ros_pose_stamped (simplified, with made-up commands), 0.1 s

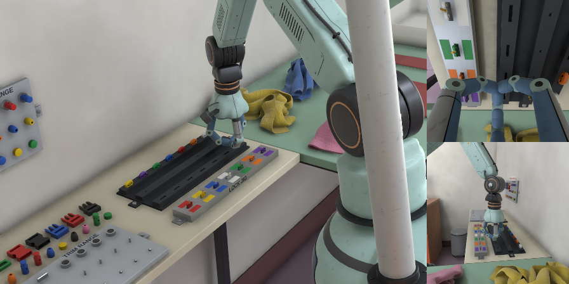R 370 -376 40, 1 -1 -100, 69 -72 1, 0, tips 0 -7 131, 6 4 132, -6 3 131. Base. Camera -176 1067 855, 34 -82 -46, -94 -34 -7
pose: {position: {x: 0.3704, y: -0.3759, z: 0.0401}, orientation: {x: 0.928, y: 0.373, z: 0.002, w: 0.004}}
gripper: {position: 0.0000}
thumb: {thumb_x: 0.0000, thumb_y: -0.0067, thumb_z: 0.1310}
index: {index_x: 0.0062, index_y: 0.0037, index_z: 0.1318}
middle: {middle_x: -0.0057, middle_y: 0.0028, middle_z: 0.1314}
base: {forward: 0.0000, left: 0.0000, turn_left: 0.000}

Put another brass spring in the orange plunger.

pose: {position: {x: 0.3317, y: -0.3633, z: 0.0385}, orientation: {x: 0.928, y: 0.373, z: 0.000, w: 0.002}}
thumb: {thumb_x: 0.0000, thumb_y: 0.0002, thumb_z: 0.1263}
index: {index_x: -0.0052, index_y: -0.0031, index_z: 0.1220}
middle: {middle_x: 0.0046, middle_y: -0.0019, middle_z: 0.1230}
